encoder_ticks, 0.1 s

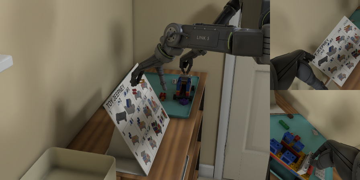R joints 74 101 -126 124 2 -31 90, 312 -427 898, 0 0 -100, 98 -18 0, 0, tips 12 31 105, 14 47 105, 5 37 63, -9 33 56, -18 33 50. L joints 118 73 -120 121 78 -49 28, 483 258 1119, 0 0 -100, -91 42 0, 81, tips 13 10 103, 18 -89 104, 3 -90 105, -11 -90 102, -24 -88 86. Torso joints 831. Base. Camera 465 1296 1570, 6 -91 -41, -100 -6 -1
2893,3198,612,3455,2070,1694,3075,0,12,31,105,14,47,105,5,37,63,-9,33,56,-18,33,50,3387,2884,679,3429,2938,1492,2361,81,13,10,103,18,-89,104,3,-90,105,-11,-90,102,-24,-88,86,831,0,0,2048

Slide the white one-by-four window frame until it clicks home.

2892,3192,606,3449,2054,1694,3093,0,12,31,105,13,47,105,5,36,62,-9,33,56,-17,33,50,3386,2883,679,3429,2937,1493,2362,81,13,10,103,18,-89,104,3,-90,105,-11,-90,102,-24,-88,86,831,0,0,2048
